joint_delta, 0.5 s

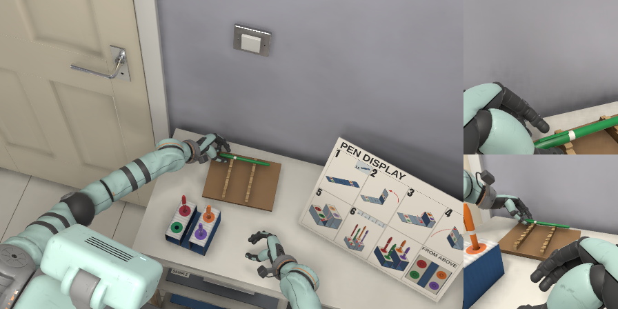R joints 11 55 -20 119 81 -47 50, 427 -179 88, -9 70 -71, 99 13 0, 27, tips 12 19 105, 18 59 105, 3 59 105. L joints 56 12 -34 50 49 -34 63, 677 -7 35, 12 -70 -71, -99 -17 0, 11, tips 12 -23 104, 13 -56 106, 5 -36 62. Torso joints 231. Base. Camera -126 -296 1678, 44 15 -89, 38 -92 3

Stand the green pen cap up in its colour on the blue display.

R500500500500500500499499t500500500i500500501m500499500 L502496499494497504499493t500496500i500505500m500500500 B500500500
